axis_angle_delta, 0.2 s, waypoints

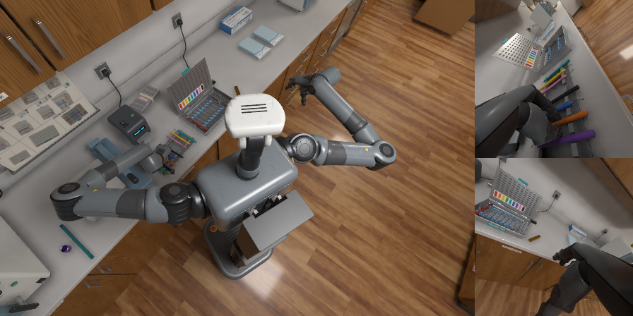R 345 -495 248, 0 0 -100, 100 0 0, 96, tips 17 -13 122, 29 106 123, 6 107 125, -18 107 121. L 471 185 25, 20 13 -97, -71 70 -5, 0, tips 16 -34 124, 24 -56 126, 6 -44 74, -13 -41 66. Base. Camera -150 187 1121, 36 -26 -90, -52 -85 4

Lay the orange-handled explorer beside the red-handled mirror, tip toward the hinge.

right position: 0.0 0.0 0.0
left position: 0.0 0.1 0.0; thumb: 0.1 -0.7 -0.3; index: -0.1 0.8 -0.4; middle: 0.0 0.0 -0.3; ring: 0.0 0.0 -0.2
